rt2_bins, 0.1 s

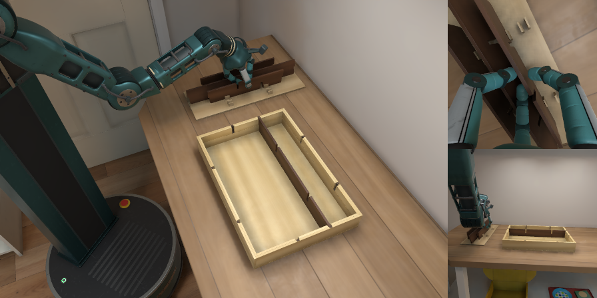R 368 512 56, 20 21 -96, -18 -95 -25, 19, tips 0 -18 153, 16 9 153, -15 9 152. Base. Camera 790 -342 846, -34 55 -76, 88 47 -6

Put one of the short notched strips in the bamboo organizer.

0 128 128 128 128 128 128 231 128 130 128 126 127 128 130 127 128 128 128 128
